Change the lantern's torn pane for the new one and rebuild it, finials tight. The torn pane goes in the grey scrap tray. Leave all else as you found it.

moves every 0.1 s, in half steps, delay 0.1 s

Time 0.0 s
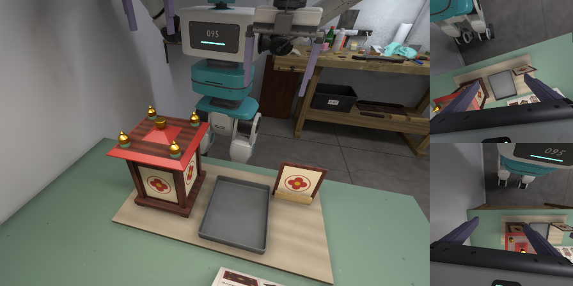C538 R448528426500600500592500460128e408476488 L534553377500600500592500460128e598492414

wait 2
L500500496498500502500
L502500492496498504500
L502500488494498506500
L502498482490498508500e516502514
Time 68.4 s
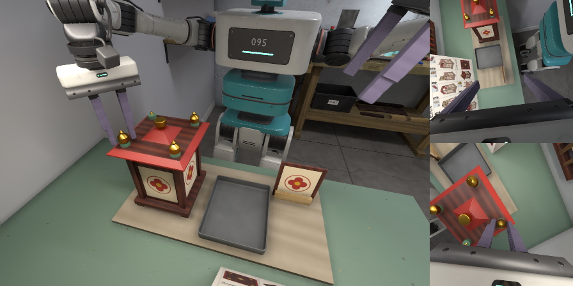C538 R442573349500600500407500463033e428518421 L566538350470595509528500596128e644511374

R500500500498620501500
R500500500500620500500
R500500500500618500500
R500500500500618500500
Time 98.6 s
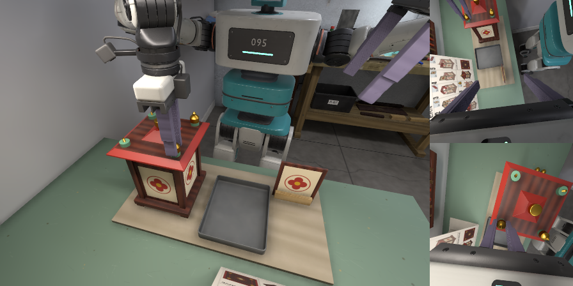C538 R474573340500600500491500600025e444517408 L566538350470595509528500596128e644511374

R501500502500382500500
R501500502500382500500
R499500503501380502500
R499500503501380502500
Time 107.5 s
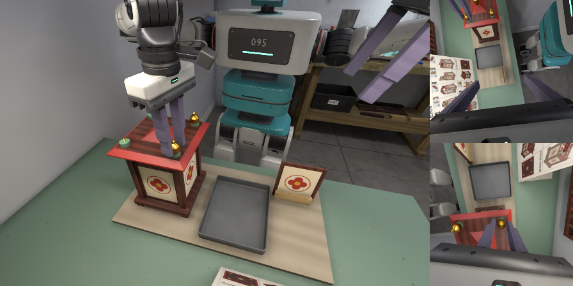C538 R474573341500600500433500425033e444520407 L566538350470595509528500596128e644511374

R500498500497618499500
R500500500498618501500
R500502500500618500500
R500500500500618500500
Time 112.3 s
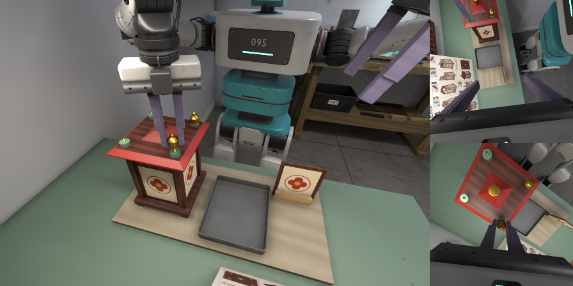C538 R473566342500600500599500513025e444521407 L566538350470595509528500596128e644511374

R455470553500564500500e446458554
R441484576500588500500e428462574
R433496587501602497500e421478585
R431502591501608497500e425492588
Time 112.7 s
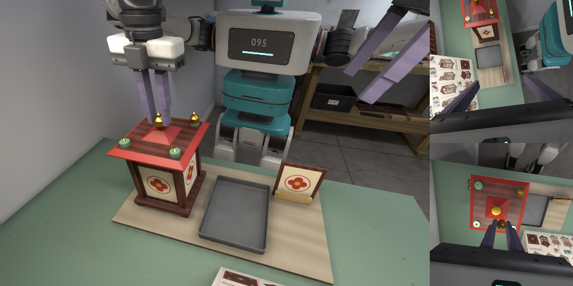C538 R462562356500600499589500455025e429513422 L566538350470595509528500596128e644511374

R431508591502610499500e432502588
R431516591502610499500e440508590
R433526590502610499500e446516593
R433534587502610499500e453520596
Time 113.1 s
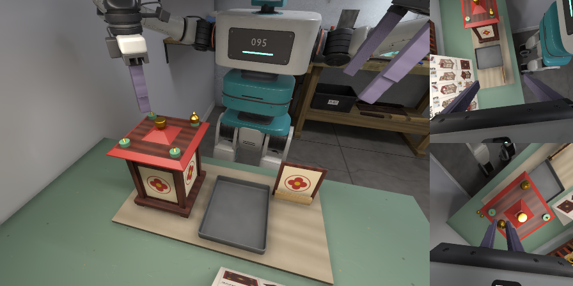C538 R449565373500600499537499407025e418514437 L566538350470595509528500596128e644511374

R436546583502606499500
R439558577502600499500
R453574561502602499500
R464584545502606499500
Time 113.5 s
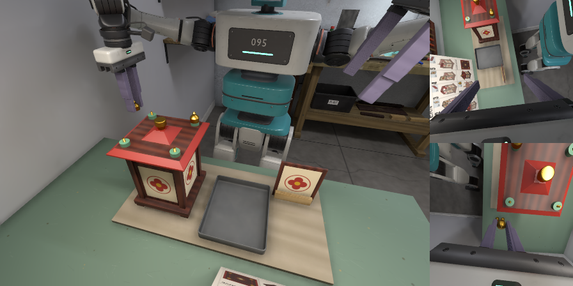C538 R434578392500600500451500413025e408522462 L566538350470595509528500596128e644511374

R470592539500608500500
R470598539500610500500
R470600539500610500500
R472598535500606500500
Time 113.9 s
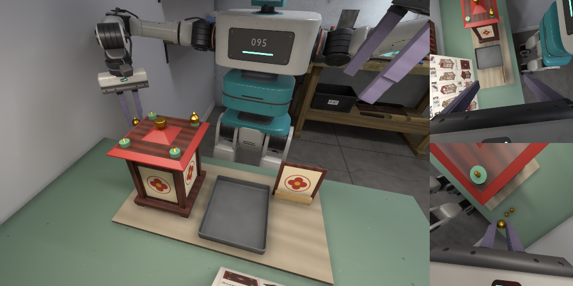C538 R428599401500600500403500477025e406532472 L566538350470595509528500596128e644511374

R478598530501586502500
R483600522501560502500
R489604513498532501500
R494604509e501516495
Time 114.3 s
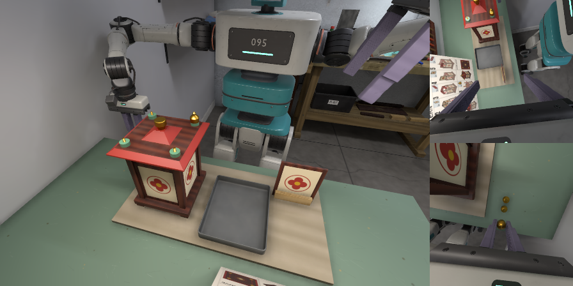C538 R424622406500600501403500525025e406538476 L566538350470595509528500596128e644511374

R498584504e498512485
R500558500e500508484
R500534500
R500520500500500500513
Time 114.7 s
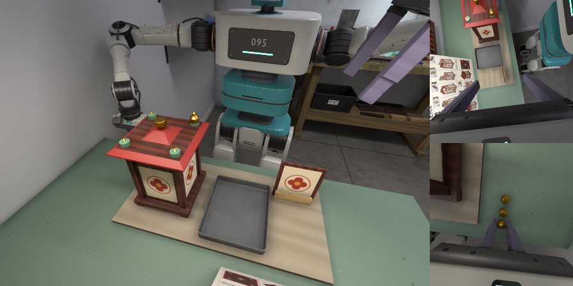C538 R423635406500600501403500525025e405539473 L566538350470595509528500596128e644511374

R500508500
hold
hold
hold
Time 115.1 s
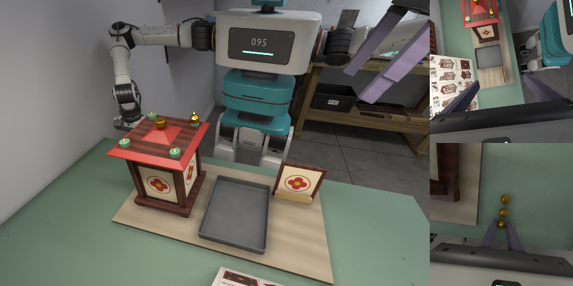C538 R423637406500600500403500525035e405540473 L566538350470595509528500596128e644511374

hold
R500500500
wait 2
R500488500
R500470500
R500450500
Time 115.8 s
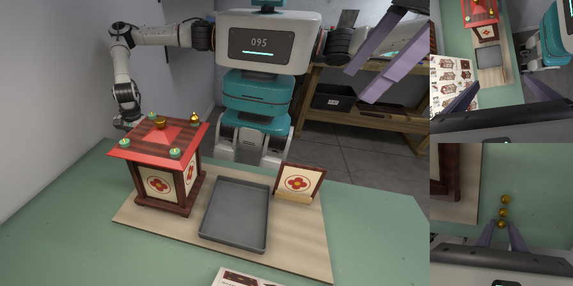C538 R423634406500600500403500525038e405539474 L566538350470595509528500596128e644511374

R502434499500504500506
R505418497500522500500
R509404495500542500500
R514390492500552500500
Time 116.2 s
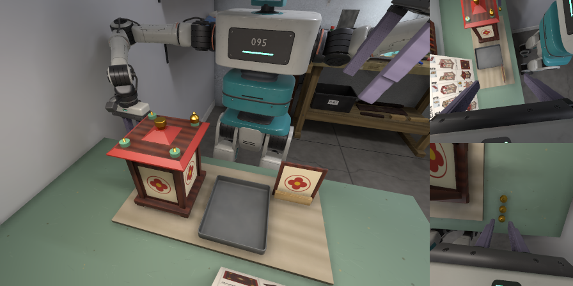C538 R424617405500600499409500540038e406537477 L566538350470595509528500596128e644511374

R519380489502556499500e502470487
R528378485502558499500e502462476
R535380481502562499500e503458463
R540382478502564499500e505454455
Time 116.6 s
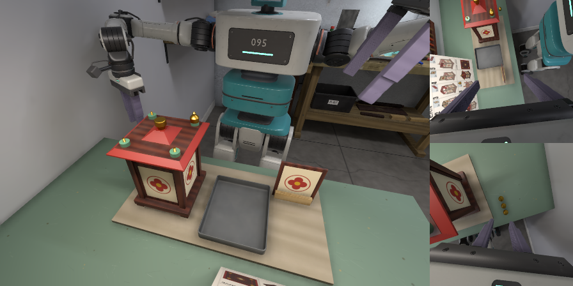C538 R430590402500600499434501575044e406529474 L566538350470595509528500596128e644511374

R544386473502564499500e510446447
R565408461502558499500
R588434449502554499500
R603456442500556500500
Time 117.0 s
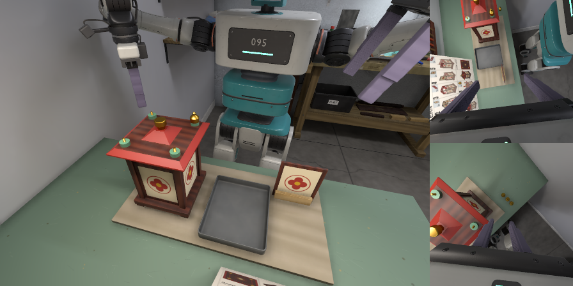C538 R444570394500600500474500596044e409518459 L566538350470595509528500596128e644511374

R608470439500560500500
R609478437500564500500
R607482438499566498500e562448413
R600486442499556498500
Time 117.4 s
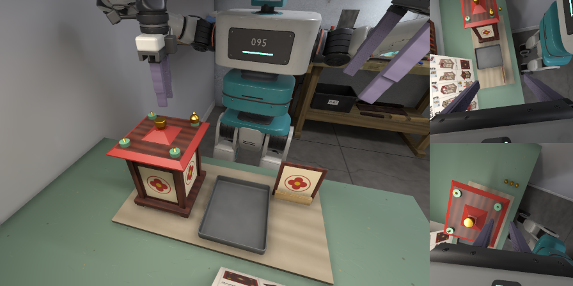C538 R467564381500600501520500598044e421506439 L566538350470595509528500596128e644511374

R587490450499542498500
R561494465499528498500
R534498479497516499500
R515500491497508499500
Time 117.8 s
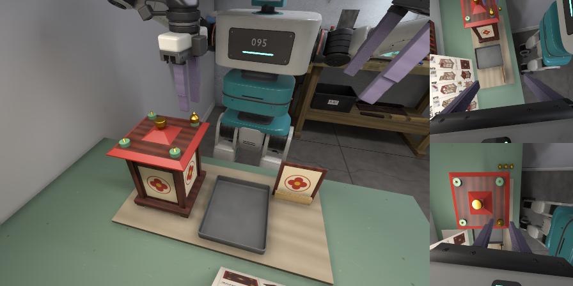C538 R482563373500600501542500591044e431501428 L566538350470595509528500596128e644511374

R507500496499504498500
hold
hold
hold
hold
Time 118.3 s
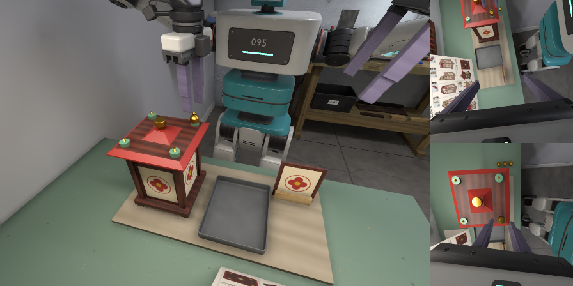C538 R482563373500600500544500590044e432501428 L566538350470595509528500596128e644511374

hold
R500510500
R502522499500500500492
R502536499
R500544500
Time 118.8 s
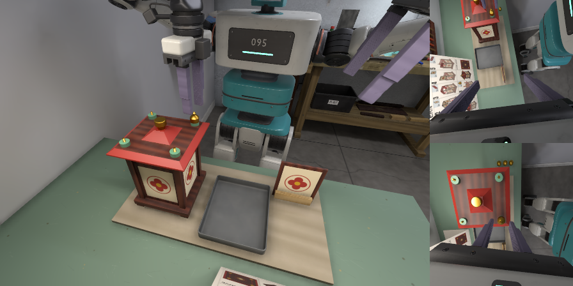C538 R483566372500600500544500590042e431503427 L566538350470595509528500596128e644511374

R500536500
R500524500
R500512500
hold
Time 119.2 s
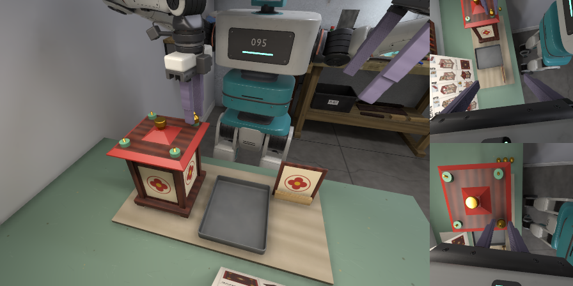C538 R483573372500600500544500590036e430505426 L566538350470595509528500596128e644511374

hold
R500500500500500500479
hold
hold
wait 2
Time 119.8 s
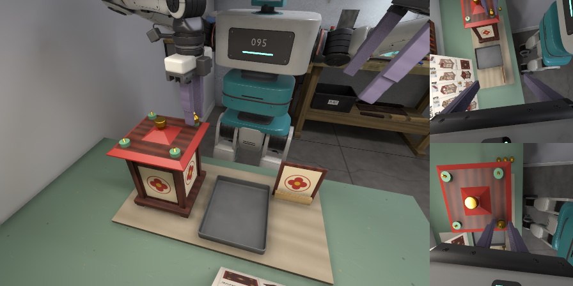C538 R483573372500600500544500590025e430505426 L566538350470595509528500596128e644511374

hold
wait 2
R500500500500452500500
R500500500500402500500
R500500500500384500500
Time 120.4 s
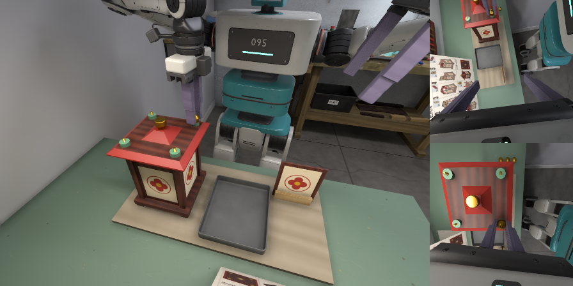C538 R483573372500600500521500598024e429507425 L566538350470595509528500596128e644511374

R500500500500382500500
R500500500500382500500e497516495
R500500500500382500500
R500500500500380500500
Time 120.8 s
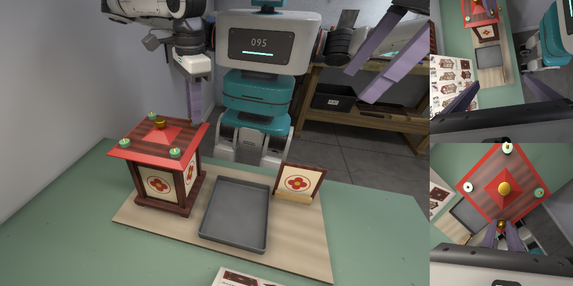C538 R483573372500600500446500584024e428511424 L566538350470595509528500596128e644511374

R500500500500380500500
R500500500500382500500
R500500500500382500504
R500500500500380500500e498510497
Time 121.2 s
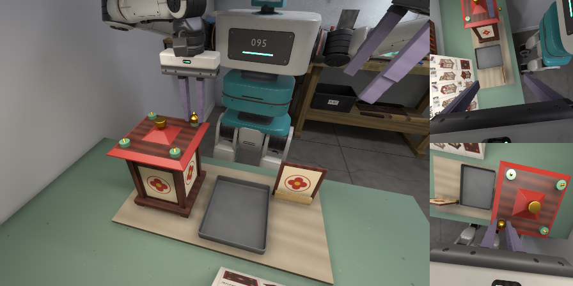C538 R483573372500600500401500511024e428516423 L566538350470595509528500596128e644511374

R500500500500380500500
R500500500500382500500
R500500500500382500500
R500500500500382500500
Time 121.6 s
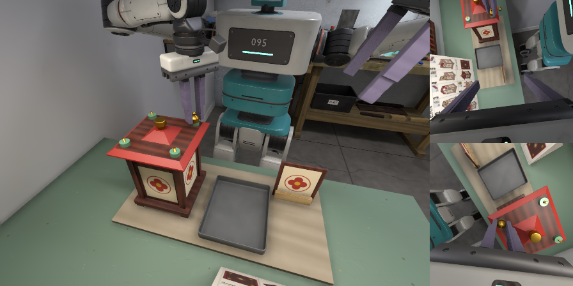C538 R483573372500600500438500422025e427520421 L566538350470595509528500596128e644511374

R500500500500382500500
R500500500500380500500
R500500500500380500500e499494503
R500500500500382500500e500486504
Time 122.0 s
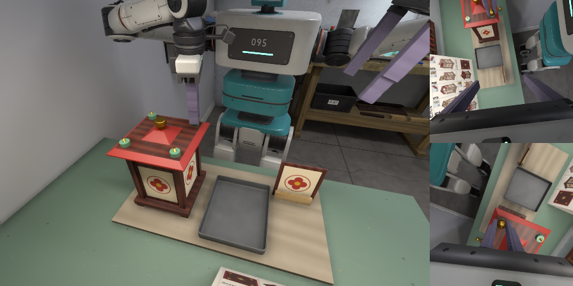C538 R483573372500600500522500403025e427522420 L566538350470595509528500596128e644511374

R500500500500382500500
R500500500500380500500e499508498
R500500500500380500500e499492503
R500500500500382500500
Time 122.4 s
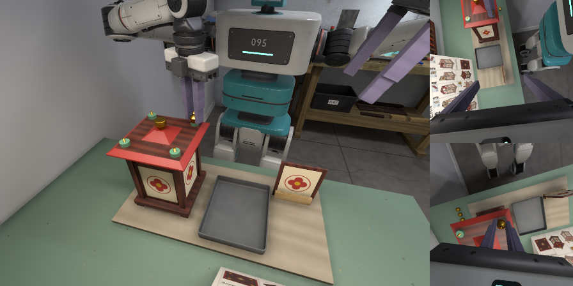C538 R483573372500600500590500456025e427521421 L566538350470595509528500596128e644511374

R500500500500388500510
R500500500500420500508
R500500500500462500500
R500500500500514500500e501492502
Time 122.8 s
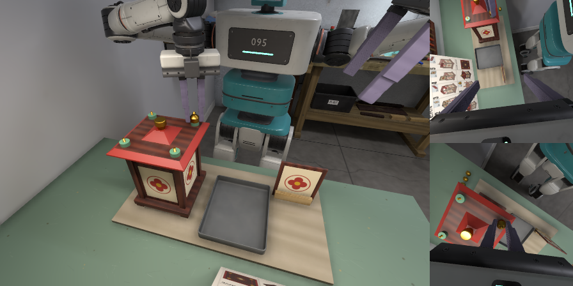C538 R483573372500600500597500524033e427523420 L566538350470595509528500596128e644511374

R500500500500560500500
R500498500500594500500
R500500500500612500500
R500500500500618500500e500482507
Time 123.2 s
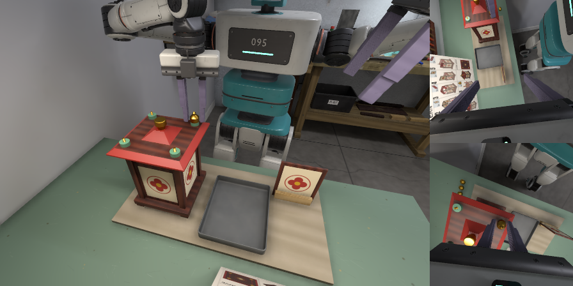C538 R483573372500600500597500474033e427521421 L566538350470595509528500596128e644511374

R500500500500618500500
R500498500500618500500
R500500500500618500500e501478509
R500500500498620501500
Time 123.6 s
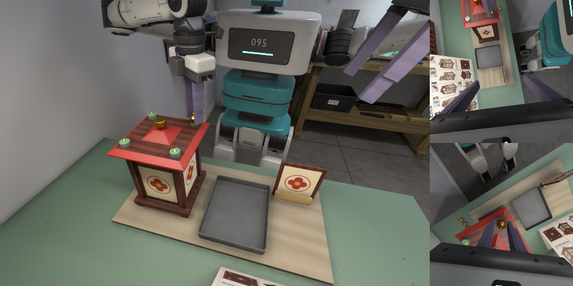C538 R483573372500600500541501409033e428516422 L566538350470595509528500596128e644511374

R500500500497620499500
R500500500499618498500
R500500500499618498500
R500500500500618500500e505474509
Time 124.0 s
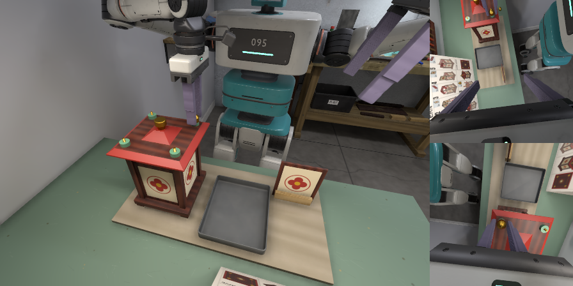C538 R483573372500600500454500411033e428513423 L566538350470595509528500596128e644511374

R500500500500618500500
R500498500500618500500
R500500500500618500500
R500500500500620500500
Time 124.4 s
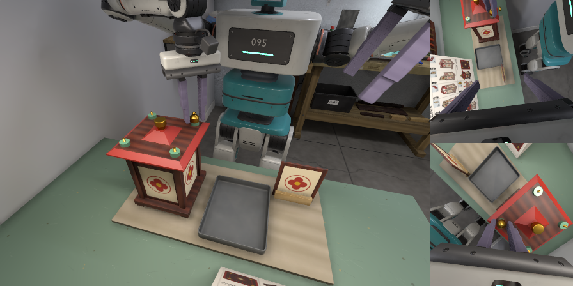C538 R483573372500600500402500480033e429508425 L566538350470595509528500596128e644511374

R500500500500620500500e508472509
R500500500498618501500
R500500500498618501500
R500500500500618500500
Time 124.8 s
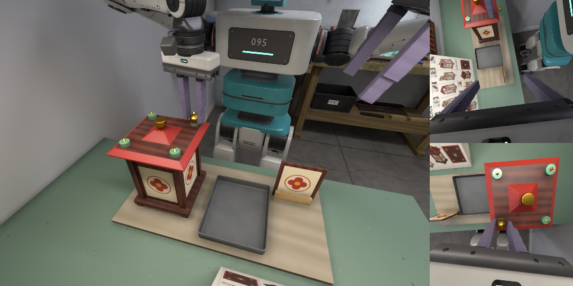C538 R483573372500600500423500564033e431502427 L566538350470595509528500596128e644511374

R500500500500618500500
R500500500500618500500e514470512
R500500500500612500486
R500498500500580500500
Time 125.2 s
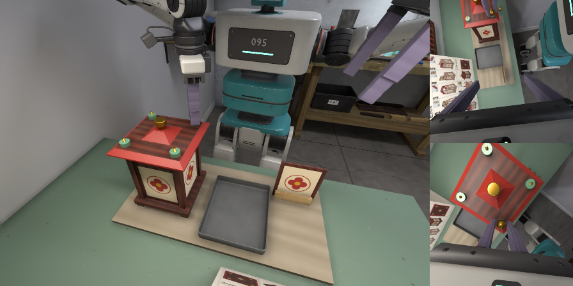C538 R483573372500600500501500600033e434496429 L566538350470595509528500596128e644511374

R500498500500538500500
R500500500500486500500
R500500500500440500500
R500500500500406500500
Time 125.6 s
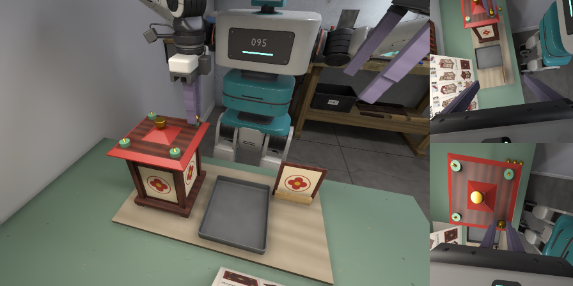C538 R483573372500600500515500599025e434497429 L566538350470595509528500596128e644511374

R500500500500388500500
R500500500500382500500e489524493
R500500500500382500500
R500500500500382500500
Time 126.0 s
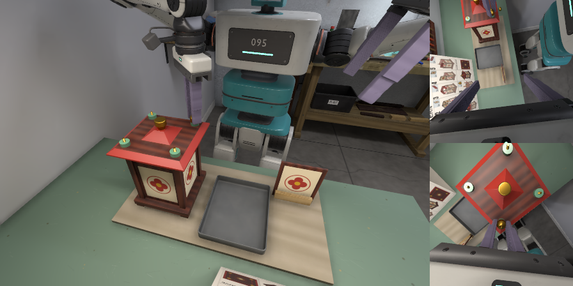C538 R483573372500600500446500584025e432501427 L566538350470595509528500596128e644511374

R500500500500382500500
R500500500500382500500e493520492
R500500500500380500500
R500500500501380502500
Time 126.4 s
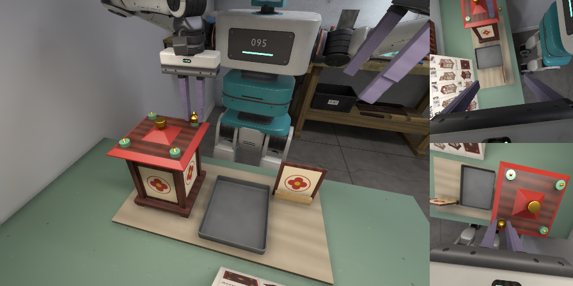C538 R483573372500600500400500500025e429508425 L566538350470595509528500596128e644511374

R498500501501382502500
R498500501500382500500
R498500501500382500500e497516495
R500500500500382500500
